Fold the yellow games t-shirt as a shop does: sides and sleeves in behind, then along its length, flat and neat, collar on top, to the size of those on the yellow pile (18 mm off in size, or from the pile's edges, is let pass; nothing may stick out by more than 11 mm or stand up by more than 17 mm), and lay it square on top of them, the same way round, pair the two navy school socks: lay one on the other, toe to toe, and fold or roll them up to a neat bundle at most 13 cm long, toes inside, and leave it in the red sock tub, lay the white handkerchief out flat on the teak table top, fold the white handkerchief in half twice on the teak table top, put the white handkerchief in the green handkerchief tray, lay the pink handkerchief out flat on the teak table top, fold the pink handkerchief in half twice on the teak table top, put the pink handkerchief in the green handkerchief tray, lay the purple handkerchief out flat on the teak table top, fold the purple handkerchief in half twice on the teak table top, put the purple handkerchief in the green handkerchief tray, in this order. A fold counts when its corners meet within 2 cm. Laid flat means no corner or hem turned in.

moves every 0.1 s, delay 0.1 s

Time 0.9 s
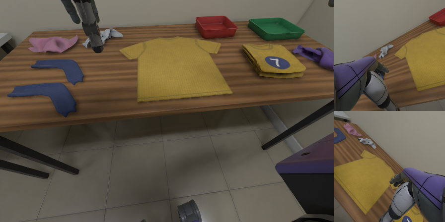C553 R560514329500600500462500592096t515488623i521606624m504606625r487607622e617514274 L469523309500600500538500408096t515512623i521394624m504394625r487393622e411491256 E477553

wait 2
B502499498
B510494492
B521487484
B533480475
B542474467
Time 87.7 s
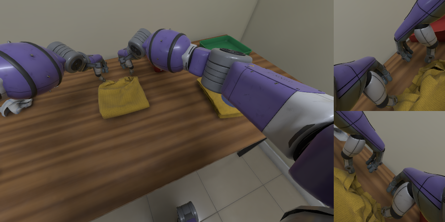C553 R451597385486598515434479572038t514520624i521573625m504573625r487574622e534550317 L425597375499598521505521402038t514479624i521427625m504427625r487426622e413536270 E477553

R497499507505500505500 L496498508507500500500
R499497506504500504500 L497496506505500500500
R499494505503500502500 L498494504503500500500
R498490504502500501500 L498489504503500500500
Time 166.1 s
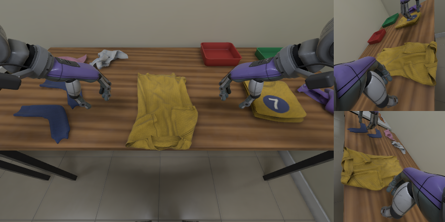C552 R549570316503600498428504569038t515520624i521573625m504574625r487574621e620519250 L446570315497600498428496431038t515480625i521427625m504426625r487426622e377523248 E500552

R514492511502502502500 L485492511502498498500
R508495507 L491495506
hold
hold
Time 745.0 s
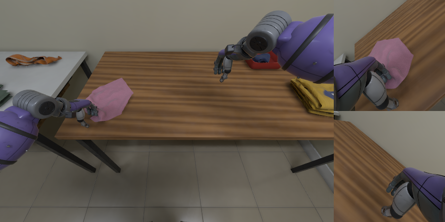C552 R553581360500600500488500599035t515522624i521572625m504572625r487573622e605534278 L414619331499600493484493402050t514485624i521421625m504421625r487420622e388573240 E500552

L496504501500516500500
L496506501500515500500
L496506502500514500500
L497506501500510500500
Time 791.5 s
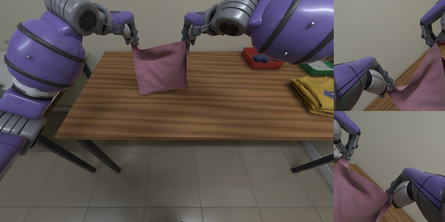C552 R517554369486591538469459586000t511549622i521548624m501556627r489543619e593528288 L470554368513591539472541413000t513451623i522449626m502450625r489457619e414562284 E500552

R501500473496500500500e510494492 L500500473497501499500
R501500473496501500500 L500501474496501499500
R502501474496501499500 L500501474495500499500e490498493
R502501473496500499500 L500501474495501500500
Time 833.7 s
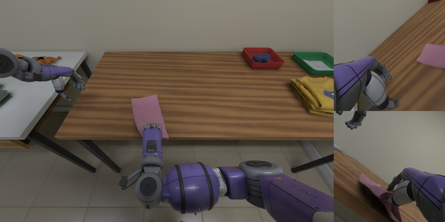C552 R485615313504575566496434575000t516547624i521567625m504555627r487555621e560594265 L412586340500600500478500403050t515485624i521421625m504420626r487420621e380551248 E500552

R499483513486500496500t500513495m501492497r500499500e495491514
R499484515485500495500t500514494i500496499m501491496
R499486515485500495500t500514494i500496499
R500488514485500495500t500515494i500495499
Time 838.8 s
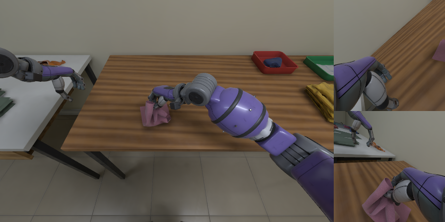C552 R488600332465593494440482578000t524556621i522568625m507546623r488550619e580578275 L412586340500600500478500403050t515485624i521421625m504420626r487420621e380552248 E500552

hold
hold
hold
hold
R500500498502504499500
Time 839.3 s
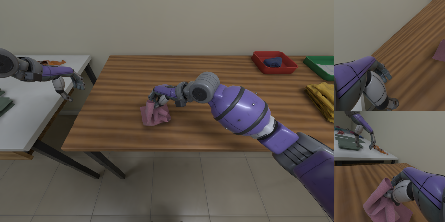C552 R488600332462592492437481575000t524556621i522568625m507546623r488550619e581578275 L412586340500600500478500403050t515485624i521421625m504420626r487420621e380552248 E500552

R500500495504508497500
R501499493505510496500
R501499492505510496500
R501499492506511496500
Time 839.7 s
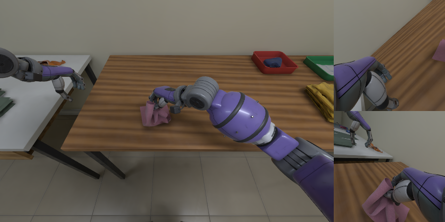C552 R488600330465594501445479581000t524556621i522568625m507546623r488550619e581580273 L412586340500600500478500403050t515485624i521421625m504420626r487420621e380552248 E500552

R501499491507512496500
R501499490507513496500
R501500489507513495500
R501500488507514494500
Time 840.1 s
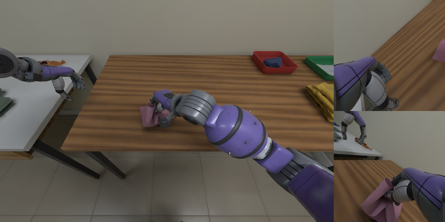C552 R489600327473595516460473588000t524556621i522568625m507546623r488550619e578585269 L412586340500600500478500403050t515485624i521421625m504420626r487420621e380552248 E500552

R501500487508514495500
R502501485509514495500e486514489
R503501484510513495500e488513488
R503502482512511497500e492513483
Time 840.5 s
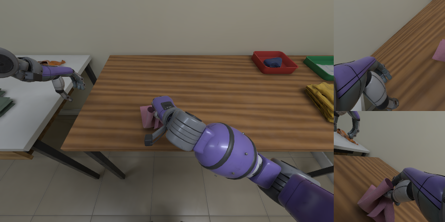C552 R491599322484593532476465590000t524556621i522568625m507546622r488550619e572591264 L412586340500600500478500403050t515485624i521421625m504420626r487420621e380551248 E500552

R503504480514508498500e498512478
R504505478515507498500e501511476
R505506478515507498500
R505507478515507498500
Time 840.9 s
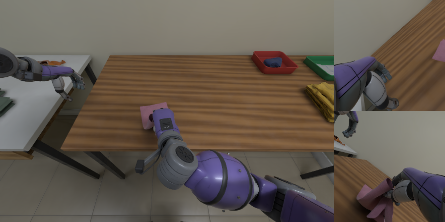C552 R492601314492585552486447584000t524556621i522568625m507545622r488550619e571596255 L412586340500600500478500403050t515485624i521421625m504420626r487420621e380551248 E500552

R505508478515506498500
R505509478513504498500
R505509479511502498500
R505512479510501499500e509501485
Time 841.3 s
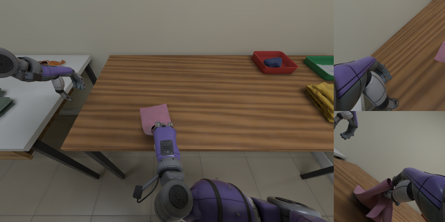C552 R495604305498573569490432572000t525556621i522569625m507545622r488550619e572600244 L412586340500600500478500403050t515485624i521421625m504420626r487420621e380551248 E500552

R505514480509500499500e510499488
R505515481508500499500
R505515483508500499500
R504515484508499499500
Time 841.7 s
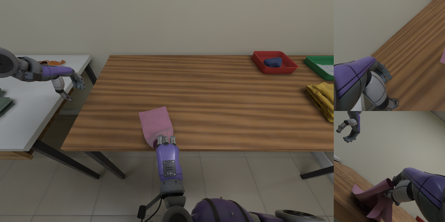C552 R497609296499563578490423563000t525557621i522569625m506544622r488550619e576600238 L412586340500600500478500403050t515485624i521421625m504420626r487420621e380551248 E500552

R503514487507499499500
R502514490505500498500
R502514492503500498500m499495497
R502513493501500498500
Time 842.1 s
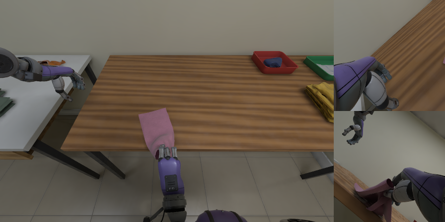C552 R498615291500556583487417555000t525557621i522569625m506544622r488550619e577600234 L412586340500600500478500403050t515485624i521421625m504420626r487420621e380551247 E500552

R502512494501500498500
R501512495501500498500
R501511497502500498500
R501511497
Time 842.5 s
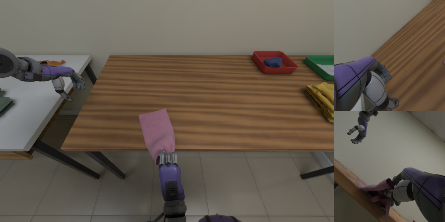C552 R499620289501554584485417553000t524558620i522570625m505541620r488550619e577600232 L412586340500600500478500403050t515485624i521421625m504420626r487420621e380551247 E500552

R501509498501500499500
R500506499e499500503
hold
hold
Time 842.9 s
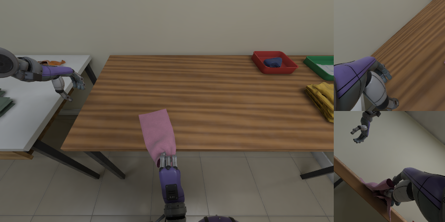C552 R499623288502553585484416552000t524558620i522570625m505541620r488550619e576601232 L412586340500600500478500403050t515485624i521421625m504420626r487420621e380551248 E500552

hold
R499499499 L507501499
R499498499 L515501498
R498498499 L522502497499500500500
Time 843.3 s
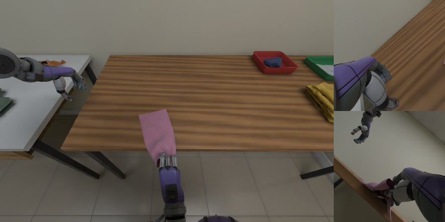C552 R499623288502553585484416552000t524558620i522570625m505541620r488550619e576601232 L414586339500600500478500403050t515485624i521421625m504420626r487420621e380552248 E500552

R498498499500501500500 L525503497
R497497498 L530506496499500500500
R497497498500501500500 L533507495499500501500
R497497498500501500500 L537508495
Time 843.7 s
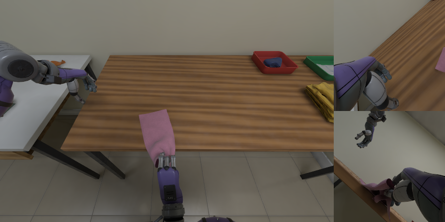C552 R498622287503553585484416552000t524558620i522570625m505541620r488550619e575601232 L426588338500600499478499403050t515485624i521421625m504420626r487420621e382555251 E500552

R497497498 L538509495499500500500
R496497497501501500500 L541512494498500500500
R496497497500502500500 L541512494
R497496497 L541513494499500500500
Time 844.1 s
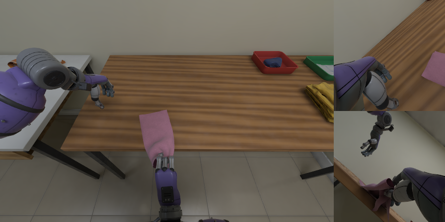C552 R497620286504552585485416552000t524558620i522570625m505541620r488550619e573602231 L442593335499600497478497402050t515485624i521421625m504420626r487420621e388562257 E500552

R497496498500501500500 L543515494499499500500
R497497498 L541517495499499500500
R496497498500501500500 L540519495499500500500
R496496497500501500500 L537519494499500500500
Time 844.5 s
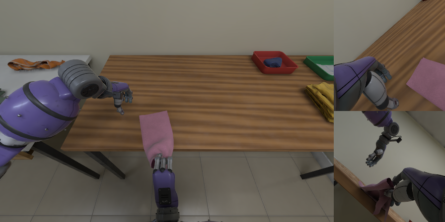C552 R495619285506553585486416553000t524558620i522570625m505541620r488550619e572603230 L460599333499600496479496402050t515485624i521421625m504420626r487420621e398571264 E500552

R497496498500501500500 L534519494499500500500
R497497498500501500500 L531518495499500500500e521512509
R498498498 L527517497499499501500e519509508
R498498498501501500500 L523514497
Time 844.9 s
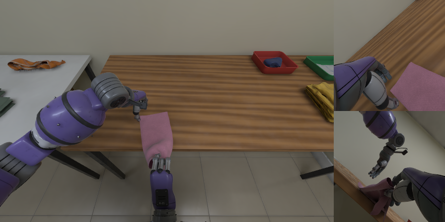C552 R494617284507553585487416553000t524558620i522570625m505541620r488550619e570603229 L474607331499600494479494402050t515485624i521421625m504420626r487420621e408577268 E500552

R498499499 L518511497
L510507498
hold
R500500500
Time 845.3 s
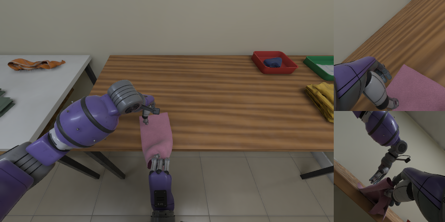C552 R493617284508552585487416553000t524558620i522570625m505540620r488550619e568604229 L480611330498600494480493402050t515485624i521421625m504420626r487420621e414580270 E500552

L500500500
hold
R500501500 L502504497
R500503500 L504507493
R500504500 L505510490499500500500
R500505500 L505513489
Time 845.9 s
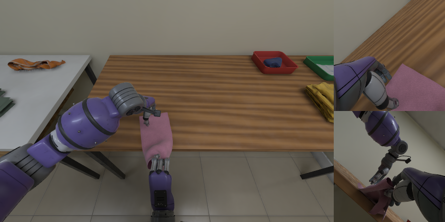C552 R493618284508552585487416553000t524558620i522570625m505540620r488550619e568604229 L481613328498600494480494402050t515485624i521421625m504420626r487420621e414581269 E500552

R499506501 L504515491
R499506501 L504515493500501499500
R500506501 L502514496
R500506500 L500513498500500500500
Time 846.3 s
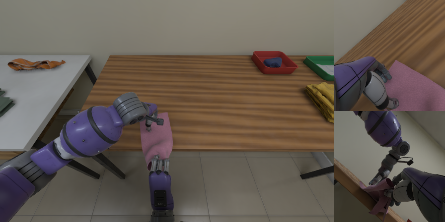C552 R493620284508552585487416553000t524558620i522570625m505540620r488550619e568604229 L483618325499600493479493402050t515485624i521421625m504420626r487420621e415584266 E500552

R499505500 L500509500
R499504500 L500507500
L500504500
hold
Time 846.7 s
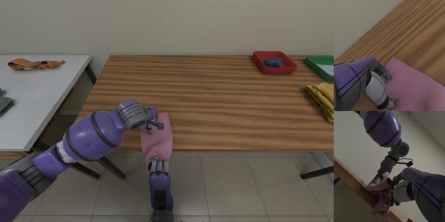C552 R493622284508552585487416552000t524558620i522570625m505540620r488550619e567604229 L483623324499600493479493402050t515485624i521421625m504421625r487420621e415585264 E500552

hold
hold
Rt496524484i499476493m499500500r500501501
R500501500t494505496i499481497m499507503r500504502 L499502499
Rt491483503i499487499m499516505r499508502
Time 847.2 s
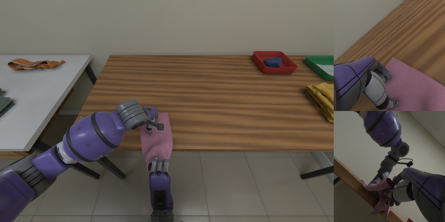C552 R493622284508552585487416553000t524559620i522570625m505540619r488551619e567604229 L483623324499600493479493402049t515485624i521421625m504421625r487420621e415585264 E500552

R501502500t491479504i500488500m499513505r499506501
R501502499t491475503i500495499m500515503r499508501
Rt494483502i500496500m500507502r500502500
R500501499t499490501i500505500m500508501r500506500
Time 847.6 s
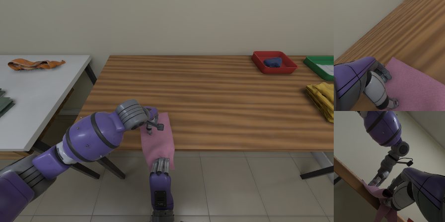C552 R493623284507552585487416553005t515538624i521559626m504556625r487559621e567604229 L483623324499600494479494402050t515485624i521421625m504421625r487420621e415585264 E500552

R500501498499500500500t501500500i500503500m500502500r500502500
R501500498498498501500t502497500i500509500m500507500r500507500
R502500498497495502500t501501500i500502500m500501500r500501500
R504500497497493503500t500495500i500506500m500506500r500506500
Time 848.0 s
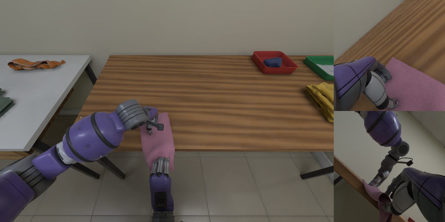C552 R493623283506553584487417554019t515529625i521563625m504563626r487564621e568604228 L483623324499600494479494402050t515485624i521421625m504421625r487420621e415585264 E500552

R504499496497493503500t500499500i500501500m500501500r500502500e517495506 L500502500i499500500m501500500
R505499495497493504500t500493500i500507500m500507500r500507500 L500502501
R505499495497493504500t500499500i500501500m500501500r500501500 L501502503
R505499495497494503500t500494500i500506500m500506500r500506500 L501502506
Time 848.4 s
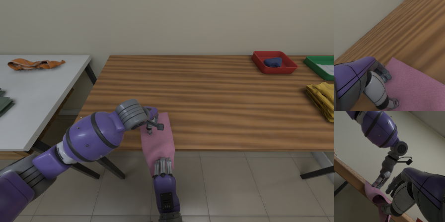C552 R495623282495557582486419556027t515526625i521568626m504568626r487569621e575601230 L483623324499600494479493402049t515485624i521421625m504421625r487420621e415585264 E500552

R506499495497494503500t500499500i500501500m500501500r500501500 L502502507
R506499494497494503500t500494500i500506500m500506500r500506500 L502502507i501498501m499499501
R506500494497494503500t500499500i500501500m500501500r500501500 L503502507i501497501
R505500494498495502500t500494500i500506500m500506500r500506500 L502502507
